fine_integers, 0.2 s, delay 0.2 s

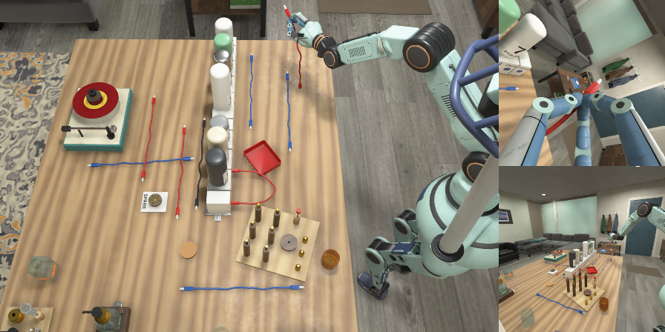R 790 -24 330, 98 -14 -14, -5 -86 50, 0, tips 0 -6 145, 4 4 143, -8 7 145. Base. Camera -39 936 1469, 37 -34 -87, -68 -74 0
79047,-2436,32980,20554,4063,17117,0,0,-604,14518,364,412,14270,-798,713,14536,0,0,0

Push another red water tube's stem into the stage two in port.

72933,4834,31965,22035,9116,17766,0,0,607,13779,-163,-106,13891,803,-436,13281,-4,-3,1
